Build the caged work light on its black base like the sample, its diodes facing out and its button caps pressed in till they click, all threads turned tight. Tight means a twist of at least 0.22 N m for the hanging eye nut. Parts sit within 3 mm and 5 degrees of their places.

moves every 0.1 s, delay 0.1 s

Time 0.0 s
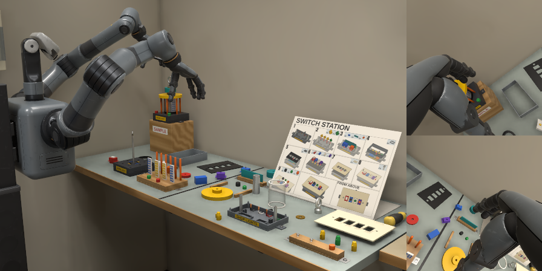C512 R482556665500600500576500565096t517487622i529606624m506607625r482607621e433528565 L446532756500600501424500435096t517513622i529394623m506393625r482393621e352534751

hold
Rm500498500
Rm500481499r501490501
Rm500456486r504458495
Ri500499500m500444464r505437468
Rm500458457r504448448
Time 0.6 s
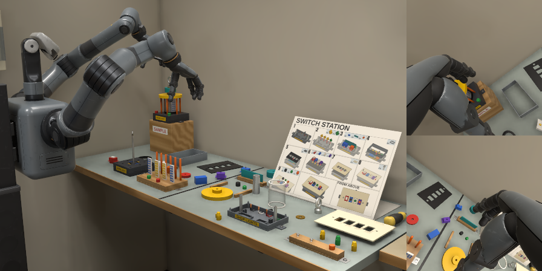C512 R482556665500600500576500565080t517487622i529606624m506563610r486564614e433528565 L446532756500600501424500435096t517513622i529394623m506393625r482393621e352534751

Rm500481468r501476454
Rr500496476
Rm500498494r500500492
Ri500499501m500500496
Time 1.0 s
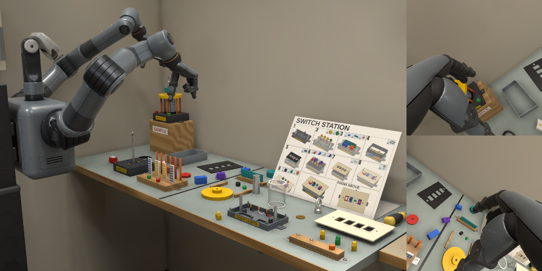C512 R482556665500600500576500565071t517487622i529605624m506544578r487540568e433528565 L446532756500600501424500435096t517513622i529394623m506393625r482393621e352534751

Rt500506502i499489502 L498500494
Rt500511502i498484502 L494500486500501500500
R497503501500497499500t500512501i499486500 L489499474500503500500
R494509503499491498500t500512500i499491499 L484500462500504500500
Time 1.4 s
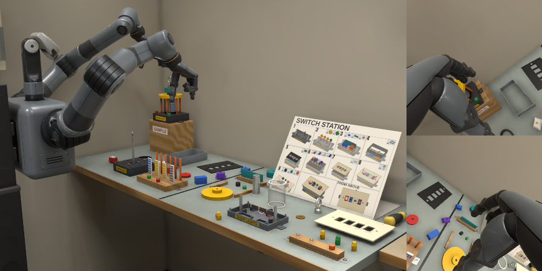C512 R482556665501600500574499567053t517497624i527590625m506544575r487540567e434529565 L444533750500600501422500437096t517513622i529394623m506393625r482393621e350534751

R489517505498483496500t500510500i499491500 L482500456500504500500
R484526508498475494500t500512500i499488500 L481501454499504500500
R480533510498470493500t500512500i499488500 L482501453499504500500e493494499
R478536510498466492500t500510500i499488500 L482502453500504500500e495492497
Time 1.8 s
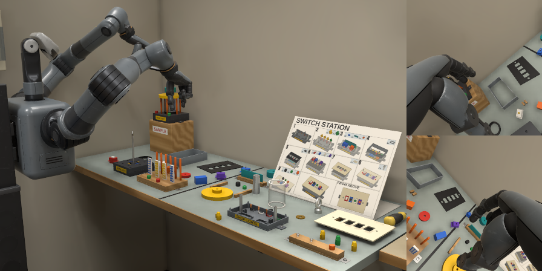C512 R476567669510600499547497588033t517511624i526577625m506544575r487540567e439538561 L436533729501600501419501442096t517513622i529394623m506393625r482393621e347533752

R478536510500465492500t500509500i499493500 L481503453500505501500e498493496
R478537510501465492500t500508500i500495500 L481503453499505501500e495488494
R478537510502465492500t500508500i500496500 L482503454499504500500e493484492
R478536510503465492500t500502499i499494499m500500499r500500499 L482504455499504500500e497487492
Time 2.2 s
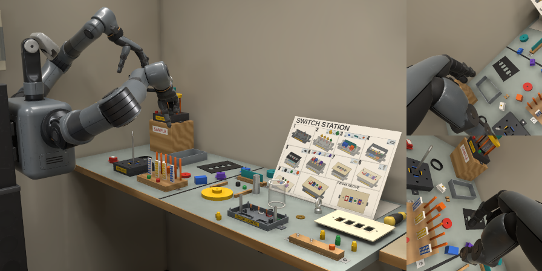C512 R466583673521597508494493600019t517521624i526569625m506544575r487540567e445551558 L428535709500600501415501447096t517513622i529394623m506393625r482393621e344527749

R478536509504465493500t501515496i498481494m500500497r500500498 L483504460499504501500e502491493
R480536509505465493500t500503500i500499500m500499500r500501500 L486503467499504501500
R481536509506465494500t500509498i499494498m500500499r500500499 L491503476
R481537510507465495500t499496502i501510503m500500501r500500501 L494502484500502500500
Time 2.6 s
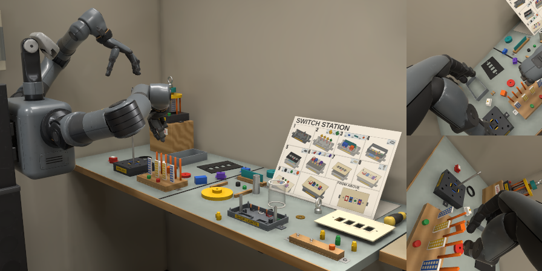C512 R457599678522594527444490582007t517528622i525561623m506544574r487540566e449561559 L422537694500600500413500451096t517513622i529394623m506393625r482393621e346524747

R481536510507466496500 L497501491
R483533508507468496500m500500501
R485527507506473497500
R488522506505478498500
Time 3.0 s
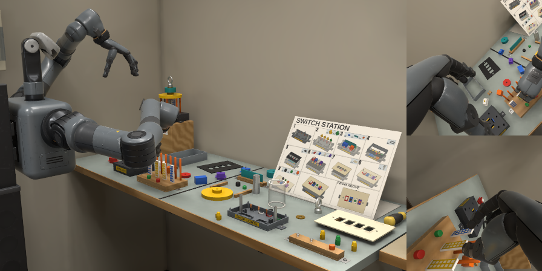C512 R449613682510589545412487546013t516525624i525567625m506544575r487540567e455583565 L422537691500600500412500452096t517513622i529394623m506393625r482393621e346524746

R491516504504484499500
R495510502503490500500
R498506501501495500500
R499502501500498500500
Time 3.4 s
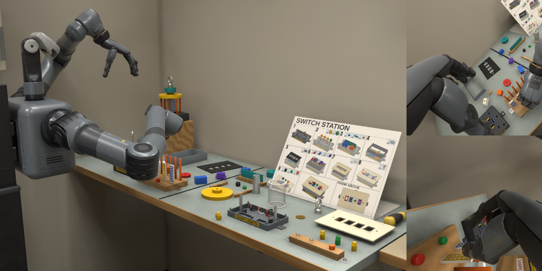C512 R446619684502586550405486529014t516525624i525567625m506544575r487540567e456590569 L421537691500600500412500452096t517513622i529394623m506393625r482393621e346524746

hold
hold
R500501500
R500508501e501498502
R500516504e501502502
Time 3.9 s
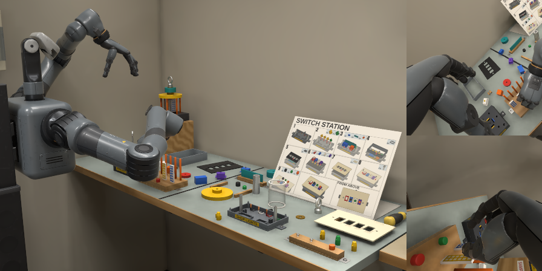C512 R446619684502587550405486528014t516525624i525567625m506544575r487540567e457590570 L421537691500600500412500452096t517513622i529394623m506393625r482393621e346524746

R500522506e500510505
R500525507500500499500
R500522505
R500517503
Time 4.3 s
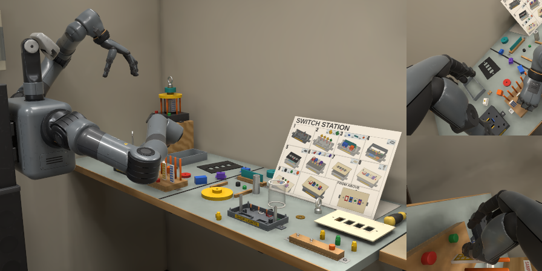C512 R446629687502587550405486528014t516525624i525567625m506544575r487540567e457595572 L421537691500600500412500452096t517513622i529394623m506393625r482393621e346524746

R499514501
R499510500
R500505500
hold
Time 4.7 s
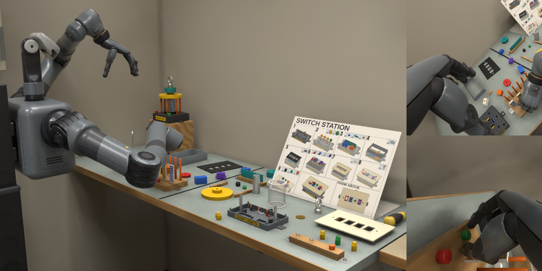C512 R446634687503587550405486528013t516525624i525567625m506544575r487540567e456597572 L421537691500600500412500452096t517513622i529394623m506393625r482393621e346524746

R500501500t501504500i500497500
Rt501506500i500495500
Ri500495500
Rt501506500i500494500 L500500500
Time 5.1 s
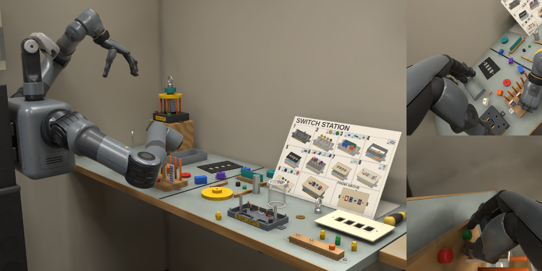C512 R446635687503587550405487529008t516529624i525564625m506544575r487540567e456597572 L421537691500600500412500453096t517513622i529394623m506393625r482393621e346524746

Rt501505500i500495500
Rt501505500i500498500
R500501500t501502499i500497499
Rt501507497i499492497m500500499r500500499
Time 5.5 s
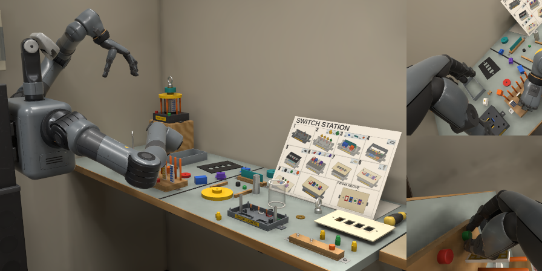C512 R446635687503587550405487529003t516532624i525561626m506544575r487540567e456597572 L421537691500600500412500452096t517513622i529394623m506393625r482393621e346524746

Rt502511496i499487495m500500497r500500497
Rt502513496i499486495
R501499500m500500497r500500497
R501491500m500500497r500500497
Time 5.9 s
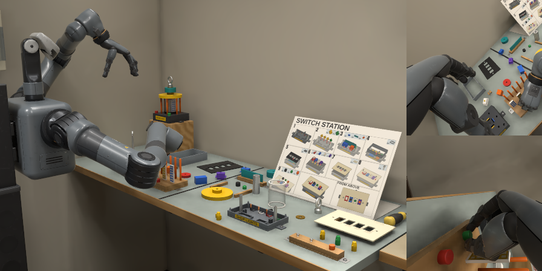C512 R446635687502587550405486528001t515534623i525559625m506544572r487540564e456597572 L421537691500600500412500452096t517513622i529394623m506393625r482393621e346524746

R499483501t503510497i499489496m500500497r500500497
R493483503500498500500t502508498i499490497m500500497r500500497
R485487506500497500500i499491497m500500497r500500497
R474487515500494500500t503505499i500494498m500500497
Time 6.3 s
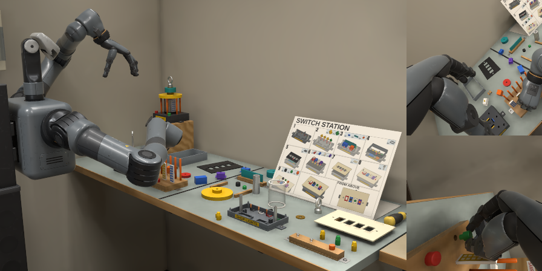C512 R444629688502587550405486527002t515534623i525559625m506544568r487540560e458596574 L421537691500600500412500452096t517513622i529394623m506393625r482393621e346524746

R464487525500491500500m500500497r500501498
R464489535500490500500e515510545
R469490541500490501500t502506499r500502500e513510554
R478493540500490500500r500501500e509508553
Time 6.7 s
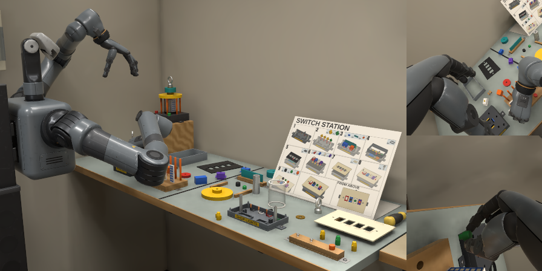C512 R429624700495587549402487514002t516533623i525560625m506544565r487541558e463600593 L421537691500600500412500452096t517513622i529394623m506393625r482393621e346524746

R486496536501492500500t501508498i499492498m500501500e505504547
R493497526501495500500t501510497i499491497m500501499r500500499
R497498517500497500500t502511497i499490497r500501499
R499499508t503509498i499491497r500501499
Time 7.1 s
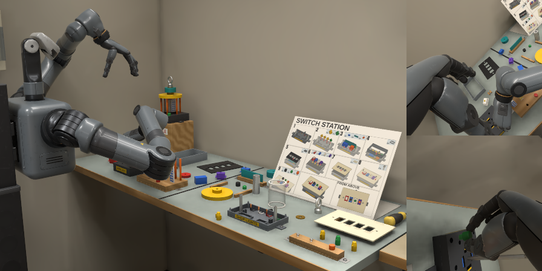C512 R423622714490587549401487503002t515533623i525559625m506545564r487542558e464601609 L421537692500600500412500452096t517513622i529394623m506393625r482393621e346524746

Rt503505499i500494498
Rm500500501
R500500499501500500500r500499501
hold
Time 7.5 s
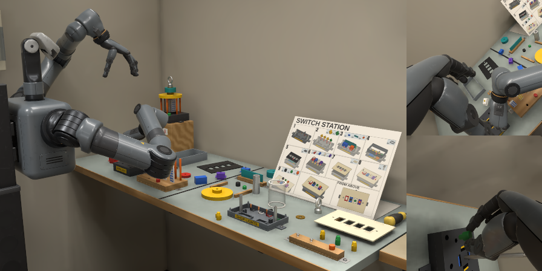C512 R423622715489587548401486503003t516533624i525559625m506545564r486543557e464601609 L421537691500600500412500452096t517513622i529394623m506393625r482393621e346524746

hold
R500507500
R500513499501500500500
R500514499
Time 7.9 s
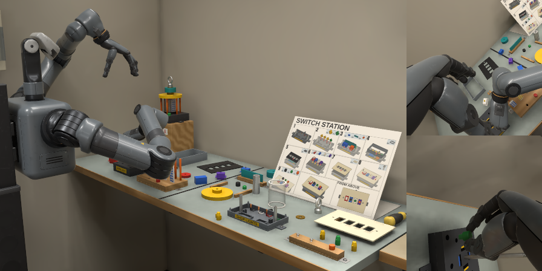C512 R423624715489586549401486503003t516533624i525559625m506545565r487542558e464603608 L421537691500600500412500453096t517513622i529394623m506393625r482393621e346524746

R500511499
R500508499
R500506500
R500505500
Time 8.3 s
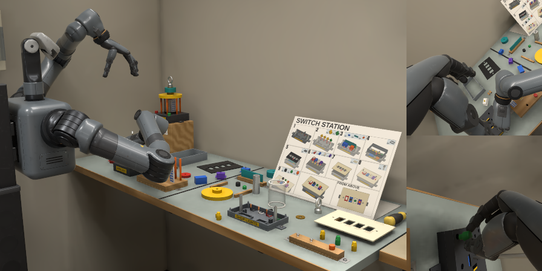C512 R423628715489586550401486503003t516533624i525559625m506545565r487542558e463604607 L421537691500600500412500452096t517513622i529394623m506393625r482393621e346524746

R499504500
hold
R500502500t502507498i499493498
Rt503509497i500492497r500500499
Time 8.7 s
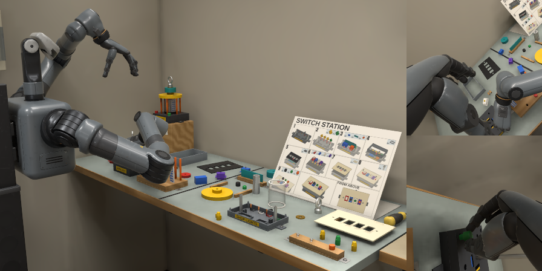C512 R423629715489586550401486503003t515533624i525559625m506545565r487542558e463605607 L421537691500600500412500452096t517513622i529394623m506393625r482393621e346524746

Rt503510497i499490496m500500499
Rt503511497i499488496r500501499 L500500500
R500498499t504512496i499487495
R500494499m500500499
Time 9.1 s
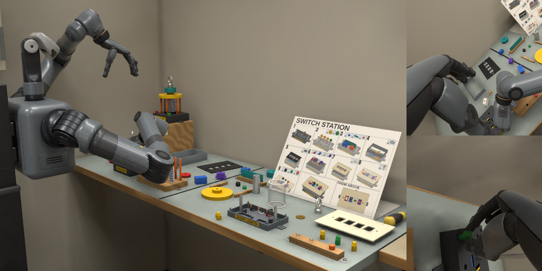C512 R423629715489586550401486503002t515534623i525559625m506545564r486543557e463605607 L421537691500600500412500452096t517513622i529394623m506393625r482393621e346524746

R501493500t504510497i499489496
R500494501t503506499i499493498r500500499
R500496500t503505499i500495498m500500501r500499500
Rr500499501
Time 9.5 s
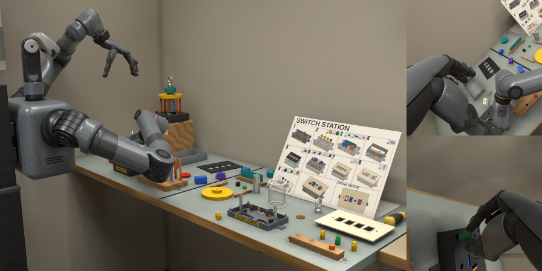C512 R423627715489586550401486503003t516533623i525559625m506545563r486543557e463604608 L421537691500600500412500452096t517513622i529394623m506393625r482393621e346524746

R500500500m500500502
hold
hold
R499503500
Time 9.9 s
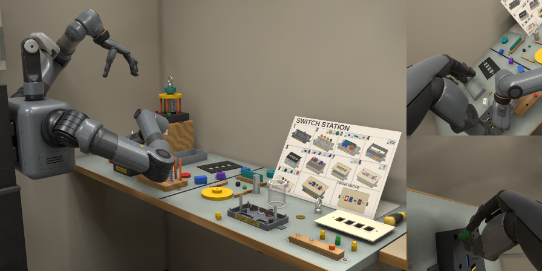C512 R423627715489586550401486503003t517533623i525560625m506545565r487542558e463604608 L421537691500600500412500452096t517513622i529394623m506393625r482393621e346524746

R499506501499500499500
R499506501
R500504500
R500504500
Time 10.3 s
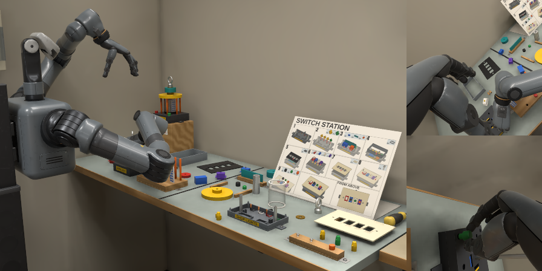C512 R423629715490587549401487503003t517533623i525560625m506545566r487542558e463604608 L421537691500600500412500452096t517513622i529394623m506393625r482393621e346524746

R500504500
hold
Rt501507498i499493498
Rt501508498i499491498m500500499
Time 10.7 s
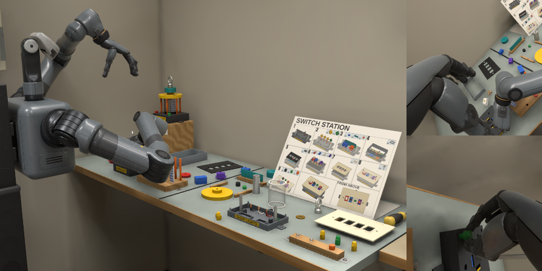C512 R423630715490587549401487503003t516533623i525560625m506545566r487542558e463605608 L421537691500600500412500452096t517513622i529394623m506393625r482393621e346524746

Rt502510497i499490497r500501499
R500501500t502505499i500494498
R500502500r500501500
R500503500t502504499i500495498r500500501
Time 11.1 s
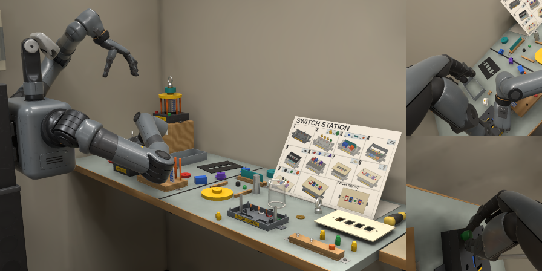C512 R423630715490587549401487503003t516533623i525559625m506545565r486543557e463605608 L421537691500600500412500452096t517513622i529394623m506393625r482393621e346524746

R500502500t500502500i500498500
R500501500t499500500i500501500r500499500
Rt500499500i500501500r500500499
Rt500498500i500502500
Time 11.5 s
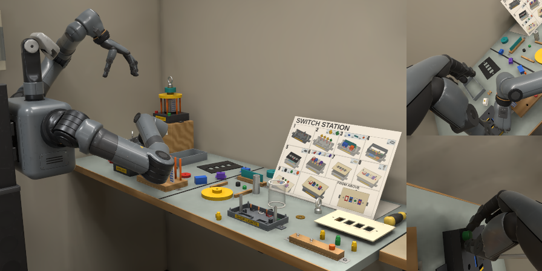C512 R423631715490587549401487503005t515532624i525561625m506545565r487542557e463605608 L421537691500600500412500452096t517513622i529394623m506393625r482393621e346524746

Rt500498500i500502500
Rt500496500i500505500m500500502r500499502
Rt501496500m500499505r500499505
Rm500499507r500498506
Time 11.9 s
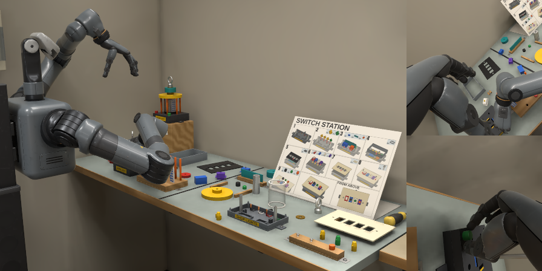C512 R423631715490587549401487503010t516528624i525565625m506545567r487542559e463605608 L421537691500600500412500452096t517513622i529394623m506393625r482393621e346524746

Rm500499507r500499506
R500499500m500500505r500499505
R500494500499500500500m500500503
R501489500498500500500
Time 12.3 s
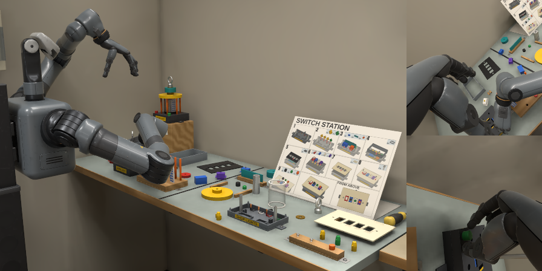C512 R423630715490587548401487503012t516527624i525566625m506544574r487540566e463605608 L421537691500600500412500452096t517513622i529394623m506393625r482393621e346524746

R502489501493501499500m500500501r500500501
R504492503488502497500
R504495504484502496500
R505498504482502495500
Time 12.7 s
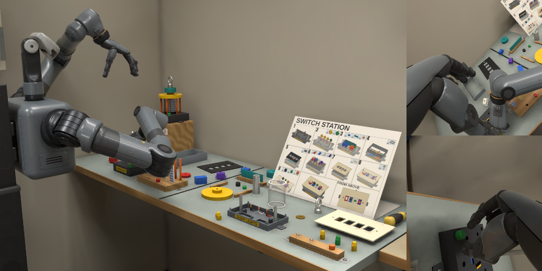C512 R425627716494594534401492507012t516527624i525566625m506544575r487540567e465599616 L421537691500600500412500452096t517513622i529394623m506393625r482393621e346524746

R505499504482502495500
R505499504482502495500
R505500503484501495500
R504502502487500496500
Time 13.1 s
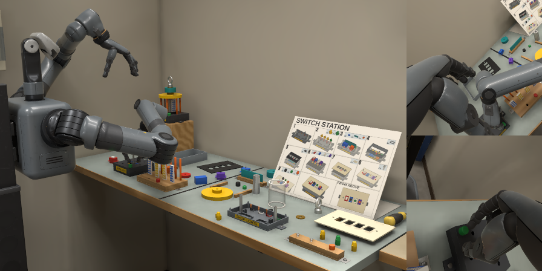C512 R427627716502600508401502510012t516527624i525566625m506544575r487540567e465592628 L421537691500600500412500452096t517513622i529394623m506393625r482393621e346524746

R502506501492500498500
R501509501496500499500
R500510500
R500513500
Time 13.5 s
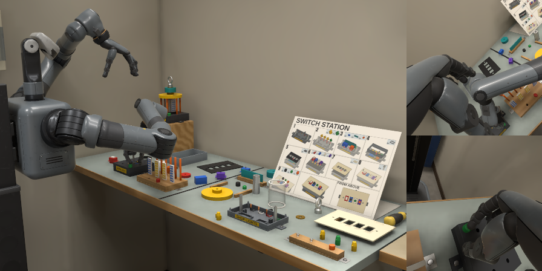C512 R427629717504600500401504510011t516527624i525565624m506544575r487540567e464592632 L421537691500600500412500452096t517513622i529394623m506393625r482393621e346524746

R501516500e500503498
R503519500i500504501
hold
R505518500i501508503
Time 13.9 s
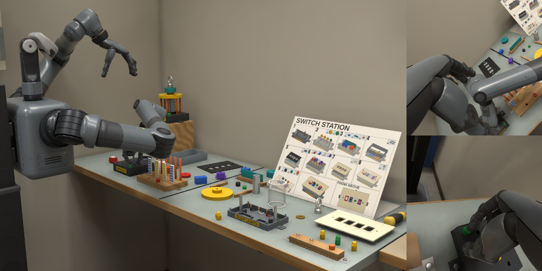C512 R426629717503600500401503509009t516527624i525561622m506544575r487540567e464592632 L420537690500600500412500452096t517513622i529394623m506393625r482393621e346524746

Ri501509504
Ri501511505
R506516500i501512505 L505502503
R506509500i501513505 L511507503499500500500
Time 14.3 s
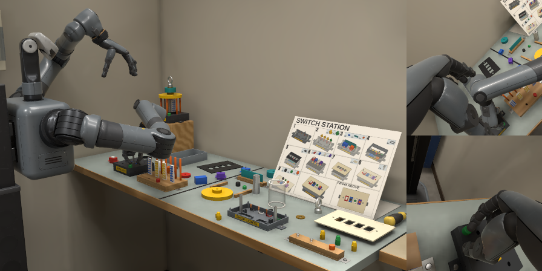C512 R426629717503600500401503509009t516527624i525561623m506544575r487540567e464592632 L421537691500600500412500452096t517513622i529394623m506393625r482393621e346524746

R506501500i501514504 L518514503498500500500
R504493499i501513503 L528523503497501500500
R500485497i501511502 L534529501496501499500
R496482490i500499499 L536532499495501499500
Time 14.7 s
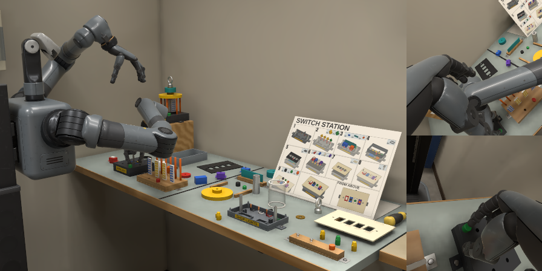C512 R428626716504600499401504510016t516527624i526575627m506544575r487540567e465590632 L432546692500600496412499453096t517513622i529394623m506393625r482393621e352528747

R493484481i499493498 L536532499495501499500
R492485475i499492498 L537533500496501498500e518515501
R500500500 L501500500500500500500
hold
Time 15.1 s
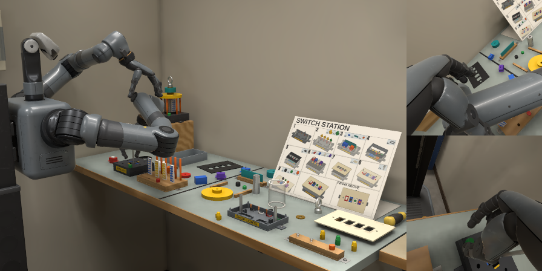C512 R427621710505600500401504510013t516526624i525567625m506544575r487540567e466589627 L443555691500600492411496455096t517513622i529394623m506393625r482393621e358532747

hold
hold
hold
L502501498
